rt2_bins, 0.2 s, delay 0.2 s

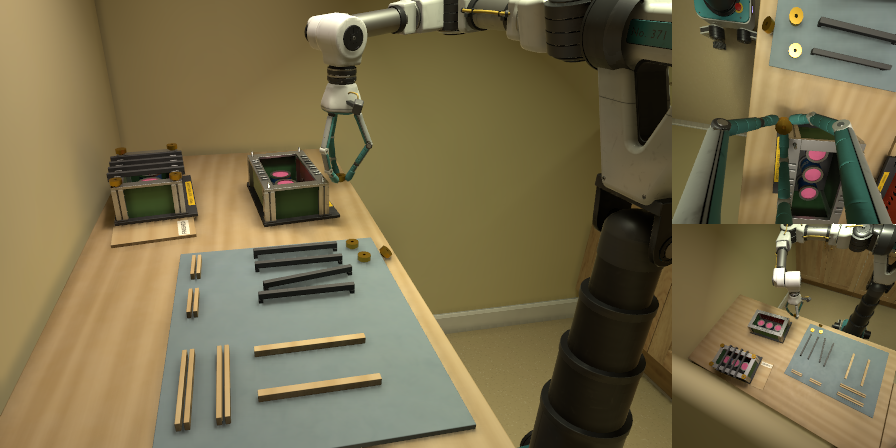R 373 -444 122, 0 0 -100, 91 -41 0, 20, tips 0 -16 199, 13 8 199, -16 9 199. Base. Camera 683 558 521, -26 -86 -44, -96 28 1

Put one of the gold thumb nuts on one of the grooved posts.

0 130 124 120 127 129 130 247 128 128 128 128 128 128 129 127 128 128 128 128
